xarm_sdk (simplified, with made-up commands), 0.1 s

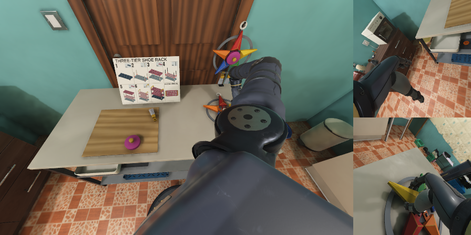R 154 -738 36, 0 1 -100, -88 48 0, 40, tips 16 17 124, 24 69 125, 7 73 125, -10 42 56, -22 42 51. L 333 382 189, 0 0 -100, -100 0 0, 96, tips 15 12 123, 21 -106 124, 4 -106 125, -13 -107 122, -28 -104 102. Base. Head -49 52. Camera 99 -57 625, 40 -46 -79, -76 -65 0
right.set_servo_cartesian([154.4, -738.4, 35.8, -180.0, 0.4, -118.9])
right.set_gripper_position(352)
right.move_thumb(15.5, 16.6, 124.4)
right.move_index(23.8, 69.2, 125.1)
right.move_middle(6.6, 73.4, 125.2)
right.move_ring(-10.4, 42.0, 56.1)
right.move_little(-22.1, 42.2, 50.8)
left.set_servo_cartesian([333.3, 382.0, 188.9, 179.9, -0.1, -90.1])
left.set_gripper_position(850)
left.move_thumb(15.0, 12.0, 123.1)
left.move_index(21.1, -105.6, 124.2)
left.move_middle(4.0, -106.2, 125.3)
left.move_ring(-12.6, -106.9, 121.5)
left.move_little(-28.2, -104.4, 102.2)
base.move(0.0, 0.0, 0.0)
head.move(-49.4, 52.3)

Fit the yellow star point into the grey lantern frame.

right.set_servo_cartesian([155.8, -738.5, 30.4, -179.9, 0.2, -118.7])
right.set_gripper_position(220)
right.move_thumb(16.4, 30.5, 122.3)
right.move_index(22.8, 61.9, 123.5)
right.move_middle(6.4, 66.0, 123.3)
right.move_ring(-10.6, 42.2, 56.0)
right.move_little(-21.7, 42.1, 50.7)
left.set_servo_cartesian([333.5, 382.2, 188.8, 179.9, -0.1, -90.1])
